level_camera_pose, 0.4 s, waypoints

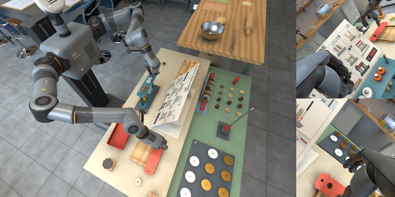R 5 727 181, -1 100 0, 90 1 -43, 70, tips 17 4 123, 27 90 125, 6 90 125, -13 40 67. L -8 608 566, 0 100 1, -67 0 75, 10, tips 17 -33 123, 25 -61 124, 6 -58 124, -14 -43 56. Base. Camera 857, -4 85 53, 100 5 0
R501682295499600500590501457070t500500500i500500500m500500500r500500500 L498652391500600501433500575010t500500500i500500500m500500500r500500500 B500500500

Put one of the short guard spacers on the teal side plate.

Rt500501500 L480654368500600500433500575000t501492498i500505499m500504498
